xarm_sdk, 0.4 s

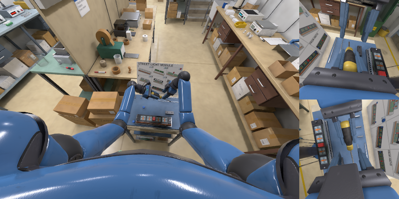R 568 -64 195, 0 44 -90, 100 0 0, 53. L 571 -11 162, 1 -86 -50, -100 0 -1, 30. Base. Camera 102 7 845, 53 5 -85, 9 -100 0
right.set_servo_cartesian([567.9, -64.4, 195.2, 180.0, -25.9, 90.1])
right.set_gripper_position(482)
left.set_servo_cartesian([571.2, -11.4, 161.7, -179.1, -59.7, -90.5])
left.set_gripper_position(268)
base.move(0.0, 0.0, 0.0)

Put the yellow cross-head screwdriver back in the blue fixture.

right.set_servo_cartesian([566.1, -64.8, 196.2, 179.8, -26.0, 90.2])
left.set_servo_cartesian([569.5, -11.7, 162.9, -178.8, -59.7, -90.7])
left.set_gripper_position(7)
base.move(-0.4, -0.3, 0.0)
